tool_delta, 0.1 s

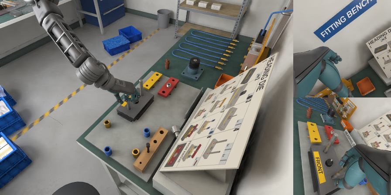R -101 563 499, 1 100 0, 98 -1 18, 37, tips 15 21 124, 23 73 125, 6 73 125, -10 40 66. L 320 161 683, 0 100 0, -83 0 56, 96, tips 15 12 123, 21 -106 124, 4 -106 125, -13 -107 122. Camera 658, -2 74 67, 100 3 0

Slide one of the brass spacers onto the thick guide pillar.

R500500483500500500499t500500500i501501500m500501500r500501500 L500500500
